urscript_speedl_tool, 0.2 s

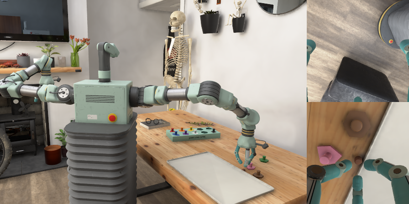R 480 557 1166, 0 100 0, -95 0 -31, 24, tips 0 -20 147, 18 10 147, -18 10 147. L -690 322 1584, 0 100 0, 100 0 -8, 142, tips 0 82 147, 71 -41 147, -71 -41 147. Base. Camera 609, 0 21 98, 100 -2 0

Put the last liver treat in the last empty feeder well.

speedl(in_tool([-0.003, -0.026, 0.025, 0.00, 0.00, 0.00]), a=5) # right
rq_move(211) # right
set_thumb([0.000, 0.000, 0.000]) # right
set_index([0.000, 0.000, 0.000]) # right
set_middle([0.000, 0.000, 0.000]) # right
speedl(in_tool([0.000, 0.000, 0.000, 0.00, 0.00, 0.00]), a=5) # left
rq_move(0) # left
set_thumb([0.000, 0.000, 0.000]) # left
set_index([0.000, 0.000, 0.000]) # left
set_middle([0.000, 0.000, 0.000]) # left
set_base([0.000, 0.000, 0.00])
